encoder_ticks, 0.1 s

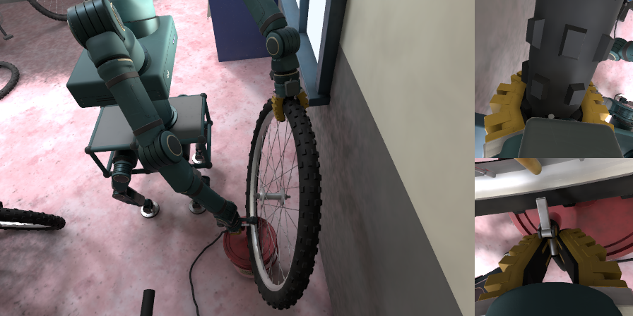R joints 71 111 25 44 -62 21 -26, 344 -415 260, 11 16 -98, 0 -99 -16, 6. L joints -30 81 17 61 -26 35 -30, 550 -327 770, 7 -42 -91, -99 -15 -1, 35. Torso joints 19. Camera 432 -958 1388, -5 62 -78, 99 -4 -9
2857,3316,2333,2553,1345,2282,1756,6,1708,2971,2236,2740,1752,2447,1708,35,19

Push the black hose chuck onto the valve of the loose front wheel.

2856,3321,2337,2544,1347,2285,1751,0,1707,2970,2236,2743,1750,2443,1707,27,20
